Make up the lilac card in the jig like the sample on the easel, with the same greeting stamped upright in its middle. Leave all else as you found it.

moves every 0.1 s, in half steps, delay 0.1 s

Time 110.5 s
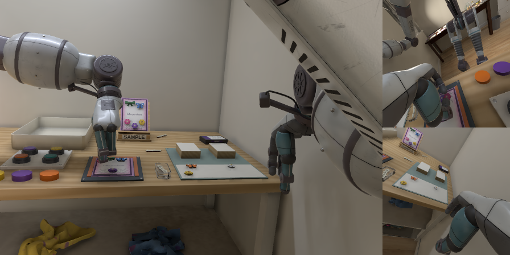C511 R555555408500600500509500600079t522508653i530608654m506608654e559527271 L448561429501600498464502593007t524463634i527427636m509444579e336488429

hold
L501518502
L501534504
L501538502
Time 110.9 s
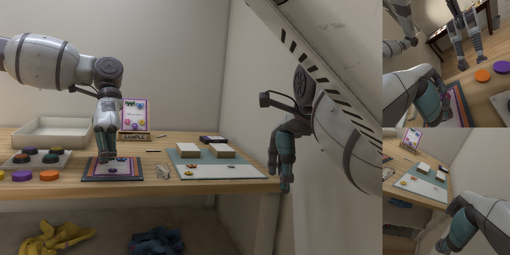C511 R555555408500600500509500600079t522508653i530608654m506608654e559527271 L448563429501600498464502593007t524463634i527427636m509444579e337488429

L501526502
L500514500
hold
hold
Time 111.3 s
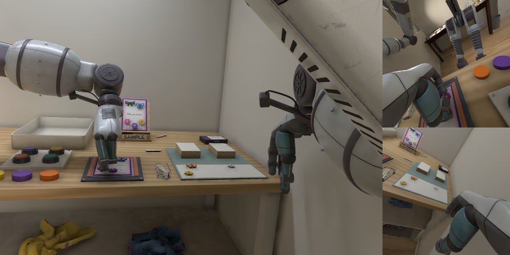C511 R555555408500600501509499600079t522508653i530608654m506608654e559527271 L448567429501600498464502593007t524463633i527427635m509444579e338491428

hold
hold
L501500502
hold
hold
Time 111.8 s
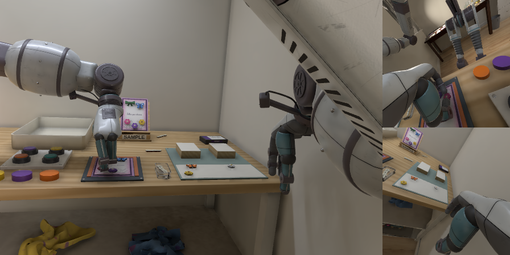C511 R555555408500600500509500600079t522508653i530608654m506608654e559527271 L448567429501600498464502593007t524463634i527427636m509444579e338491428

L500502500
L500500500
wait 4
Lt500498499i500502499
Lt501500500i500501500
Lt500501500i500499500
hold
Lt500502500i500498500
Lt500503500i500496500m500501503
Lt500505500i499492500m500502508
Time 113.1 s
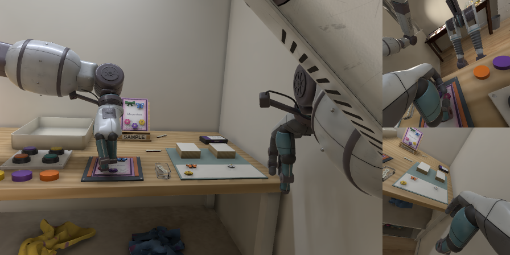C511 R555555408500600500509500600079t522508653i530608654m506608654e559527271 L448567429501600498464502593009t524464634i527426636m509444579e338491428

Li499492500m500502509
Lt500502500m500501509
Lt500499500m500500506
L499496503
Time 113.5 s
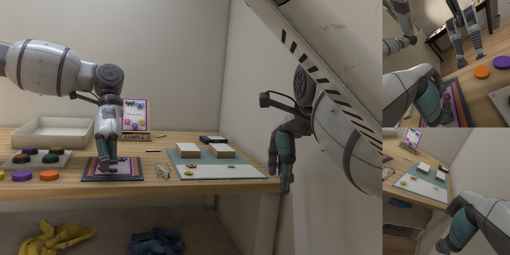C511 R555555408500600500509500600079t522508653i530608654m506608654e559527271 L448567429501600498464502593016t524468634i526417636m509446589e338491428

L496486506i500500499
L492486513m500500501
L488496526
L489510528
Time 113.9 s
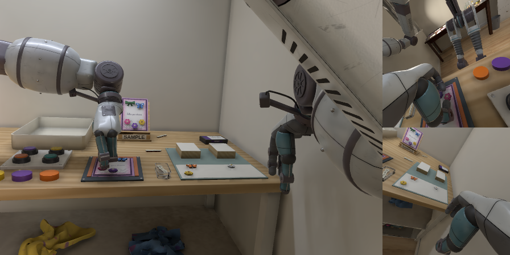C511 R555555408500600501509499600079t522508653i530608654m506608654e559527271 L448565431501600498464502593015t524467634i526417635m509446592e337490428

L493516517
L499516504
Li499500501
hold
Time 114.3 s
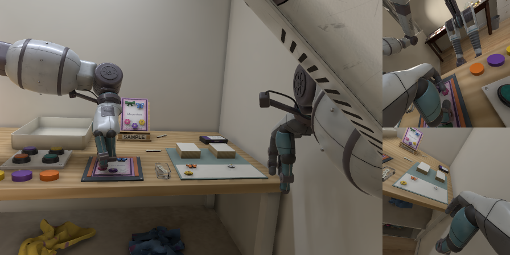C511 R555555408500600501509499600079t522508653i530608654m506608654e559527271 L446566434501600497464503593015t524467634i526417633m509446593e338491428

Li499499503
hold
L499504504t500501500i499497504
L503480503
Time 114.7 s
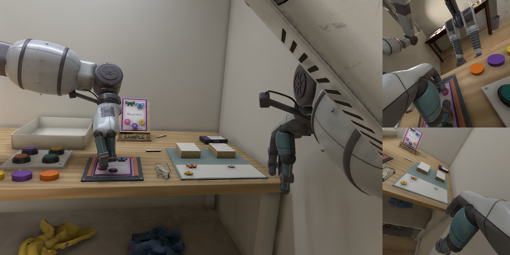C511 R555555407500600500509499600079t522508653i530608654m506608654e559527271 L446566434501600497464503593015t524467634i526418634m509446593e337491428

L516454503i499497503e505476513
L560446502e543478525
L604456499i500501499e587490530
L633476497e617502528
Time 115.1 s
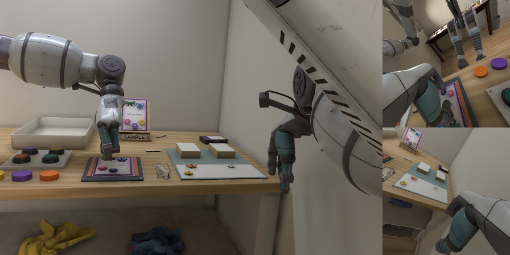C511 R555555408500600500509500600079t522508653i530608654m506608654e559527271 L450559435501600498464502593017t524468634i525415637m509446593e340487430

L639484501i500501499e626502524
L637496501i500500499e630504517
L634502500i500500499e631506508
L632508501e632506499
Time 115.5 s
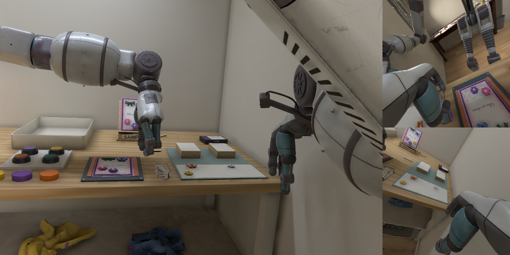C511 R555555408500600500509500600079t522508653i530608654m506608654e559527271 L478556434500600497464503593017t524468634i525416636m509446593e366488435

L627516499e626508490
L604518499e604506488
L573514501e572502489
L537508503
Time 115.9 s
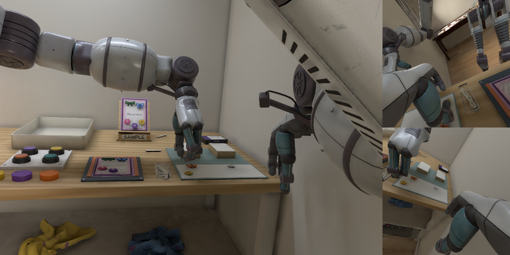C511 R555555408500600500509500600079t522508653i530608654m506608654e559527271 L503558434500600497464503593017t524468634i525416635m509446593e391489434

L513502502
hold
hold
hold
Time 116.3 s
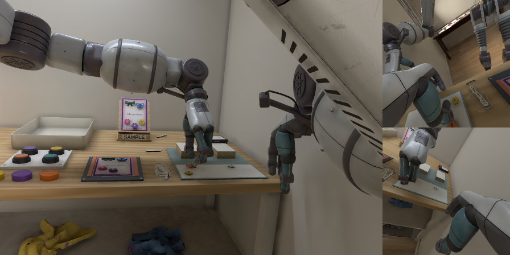C511 R555555408500600500509500600079t522508653i530608654m506608654e559527271 L508559434500600498464502593017t524468634i525416635m509446593e396489433

hold
hold
hold
L489526500
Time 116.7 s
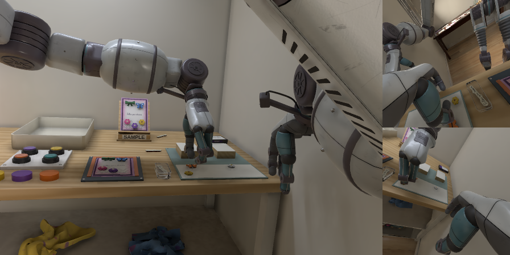C511 R555555408500600500509500600079t522508653i530608654m506608654e559527271 L508559434501600498464502593017t524468634i525416635m509446593e396489433

L480550499
L482560498
L492544501
L499524503
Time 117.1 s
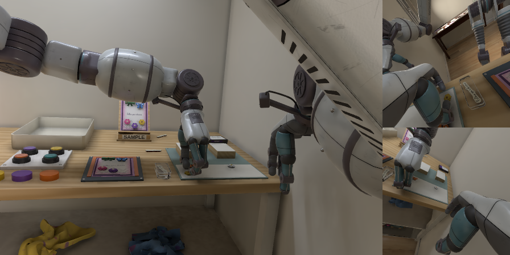C511 R555555408500600500509500600079t522508653i530608654m506608654e559527271 L505568434501600498464502593017t524468634i525416635m509446593e394494432

hold
hold
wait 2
Lt499497500i500503501
Lt500495500i501504501
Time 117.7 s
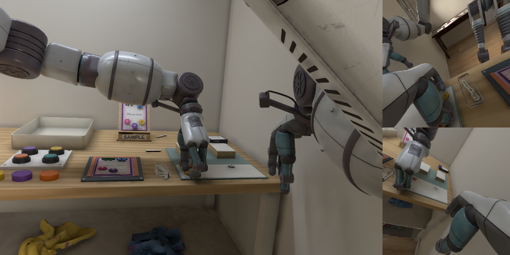C511 R555555408500600500509500600079t522508653i530608654m506608654e559527271 L505569434501600498464502593017t525468633i526416635m509446593e395495431

Li501504500
Li500505500
Lt500503500i500504500
Li500504500
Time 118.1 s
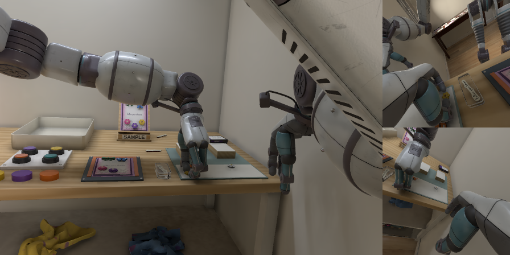C511 R555555408500600500509500600079t522508653i530608654m506608654e559527271 L505569434501600498464502593010t524464633i526420635m509446593e395495431

L499504498i501504501
Li500504501
Li500499501
Lt500498500i500500499m500500499
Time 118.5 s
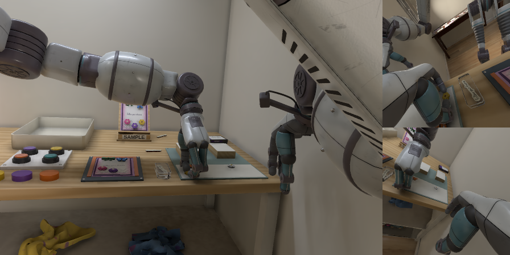C511 R555555408500600500509500600079t522508653i530608654m506608654e559527271 L505569434501600498464502593011t524467633i527425635m509446593e395495431

Lt500496499i500502499m500501496
hold
L500502500t500497499i500503499m500500496
L499498498t500497500i500503500m500500496
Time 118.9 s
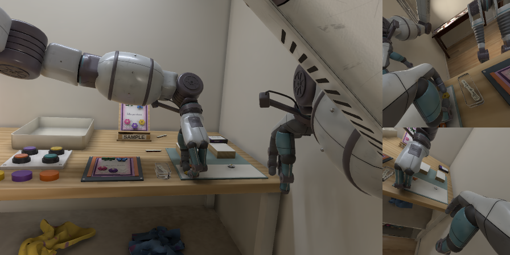C511 R555555408500600500509500600079t522508653i530608654m506608654e559527271 L505569434501600498464502593007t524464632i527425634m509447589e395495431

L499494498t500498500m500500496e498492505
L500490500m500500496
L500480500t501496499i501504499m500500497
L498464501i501504499m500499498
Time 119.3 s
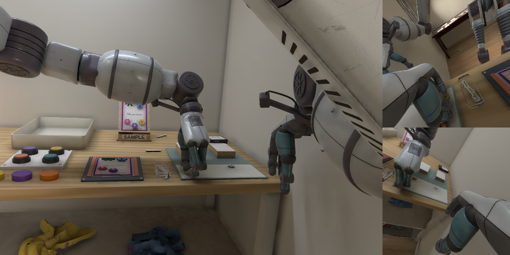C511 R555555408500600500509500600079t522508653i530608654m506608654e559527271 L505568434501600498464502593006t524463633i527426635m509447585e395494432

L477450500t501495499i501505499m500499498
L440446498t500495499i501505498m500499497e430476519
L402458495e394480517
L376474494t500495498m500499498e372488510
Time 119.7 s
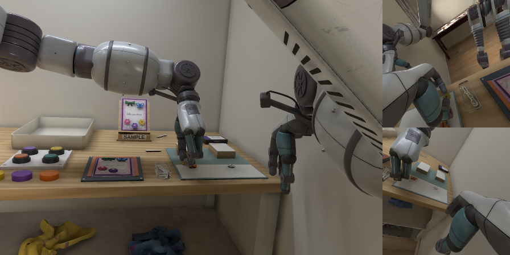C511 R556555408500600501509499600079t522508653i530608654m506608654e559527271 L500560434501600498464502593006t524463634i527427636m509445581e388490434

L367498491e367500497
L368518493e373506489
L387526494e394506483
L413526493e422506484
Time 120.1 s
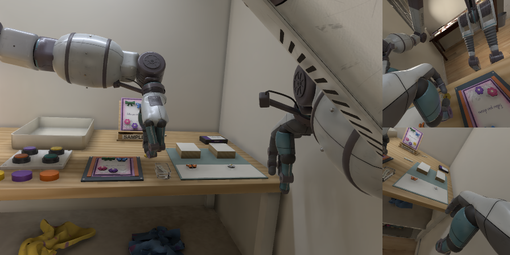C511 R555555408500600501509499600079t522508653i530608654m506608654e559527271 L475557433501600499464501593007t524463634i527427636m509444580e362489434

L447516496
L474510499
hold
hold
